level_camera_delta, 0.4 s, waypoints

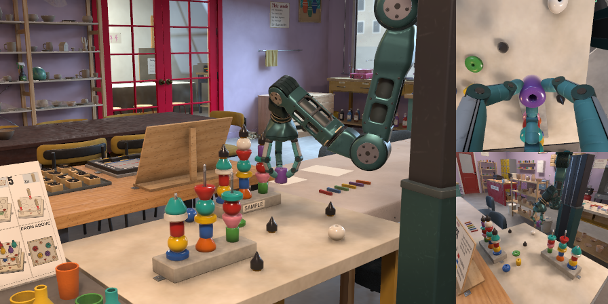R 144 338 1462, 1 100 1, 3 1 -100, 28, tips 0 -22 151, 20 12 152, -19 11 151. Base. Camera 549, 0 19 98, 100 1 0

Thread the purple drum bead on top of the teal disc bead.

R419458451499477501485t500529483i465478472m534481475 B500500500
